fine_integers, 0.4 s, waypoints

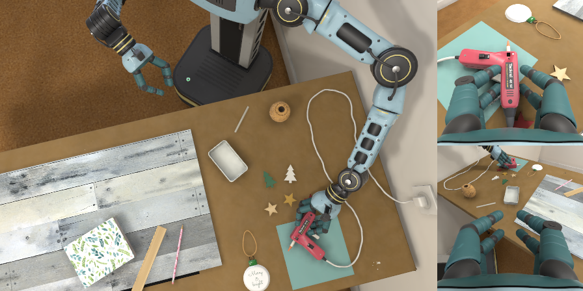R 380 23 189, 18 83 -53, 98 -21 0, 20, tips 19 -18 131, 19 18 131, -19 18 131, -19 -18 131. L 490 594 34, 74 -6 -67, -8 -100 0, 29, tips 19 23 131, 19 -22 131, -19 -22 131, -19 22 131. Camera 572 329 1085, -14 -9 -99, -52 85 0
38010,2326,18914,-18033,-14556,-9992,2020,1857,-1824,13122,1857,1816,13136,-1857,1816,13136,-1857,-1828,13138,49005,59390,3378,28365,-1102,12669,2935,1857,2314,13126,1857,-2241,13111,-1857,-2214,13103,-1857,2195,13104

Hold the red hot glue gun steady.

37981,2334,18931,-18034,-14557,-9996,1977,1857,-1801,13135,1857,1814,13142,-1857,1814,13142,-1857,-1826,13144,48979,59380,3361,28344,-1149,12661,4115,1857,2832,13112,1857,-2830,13095,-1857,-2351,12899,-1857,2268,12858
